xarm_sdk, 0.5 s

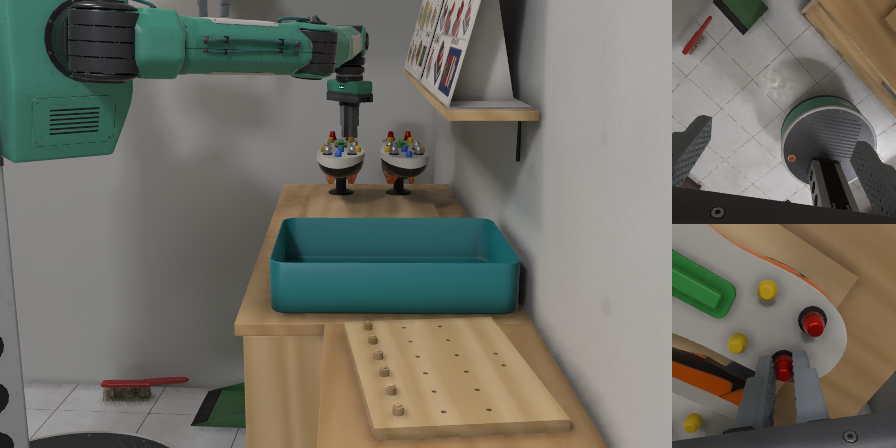R 738 56 163, 0 0 -100, -13 99 0, 15. L 552 373 437, 0 0 -100, 0 -100 0, 110. Base. Camera -349 -1545 431, 53 81 -24, 84 -55 0
right.set_servo_cartesian([738.4, 56.1, 162.9, 180.0, 0.2, -172.6])
right.set_gripper_position(112)
left.set_servo_cartesian([551.6, 373.4, 436.6, 179.9, 0.1, 0.0])
left.set_gripper_position(850)
base.move(0.0, 0.0, 0.0)

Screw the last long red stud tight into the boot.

right.set_servo_cartesian([738.9, 54.3, 162.8, 180.1, 0.2, -228.5])
right.set_gripper_position(1)
left.set_servo_cartesian([551.7, 373.4, 436.6, 180.0, 0.1, 0.0])
base.move(0.0, -0.1, 0.0)
